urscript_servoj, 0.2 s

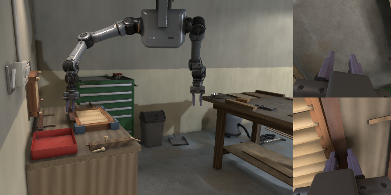R joints 44 66 -79 70 -51 -11 58, 404 -563 84, 5 -9 -99, 52 -85 10, 25. L joints -39 1 6 128 -22 -82 16, 227 260 126, 11 3 -99, -4 -100 -4, 35. Torso joints 631. Base. Camera 1716 128 458, -97 -14 -20, -15 99 2
servoj([0.7656, 1.1501, -1.3791, 1.2302, -0.8929, -0.1942, 1.0208]) # right
rq_move(186) # right
servoj([-0.6861, 0.0111, 0.1070, 2.2389, -0.3924, -1.4378, 0.2822]) # left
rq_move(161) # left
set_torso([0.631])
set_base([0.000, 0.000, 0.0000])

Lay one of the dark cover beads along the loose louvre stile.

servoj([0.7472, 1.1244, -1.3725, 1.2833, -0.8926, -0.2454, 1.0754]) # right
rq_move(254) # right
servoj([-0.6865, 0.0122, 0.1058, 2.2390, -0.3919, -1.4373, 0.2832]) # left
set_base([0.000, 0.000, -0.0002])
